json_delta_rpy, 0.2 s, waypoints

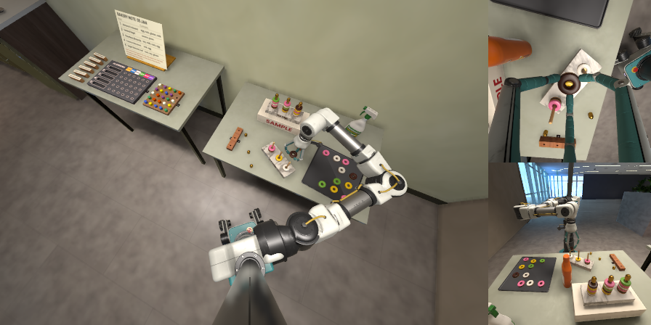R 422 -415 168, 0 -1 -100, -40 91 -1, 39, tips 0 -26 199, 22 13 199, -22 13 199. Base. Camera 127 -28 1040, 35 -10 -93, -29 -96 -1

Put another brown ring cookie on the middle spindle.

{"arm": {"position": {"x": 37.4, "y": 45.8, "z": -3.5}, "rotation": {"roll": 0.5, "pitch": -0.1, "yaw": 0.6}, "grip": 0.14, "thumb": {"thumb_x": 0.0, "thumb_y": 7.6, "thumb_z": -1.5}, "index": {"index_x": -9.9, "index_y": -6.5, "index_z": -2.3}, "middle": {"middle_x": 8.8, "middle_y": -5.2, "middle_z": -2.7}}, "base": {"forward": 0.0, "left": -0.1, "turn_left": 0.0}}
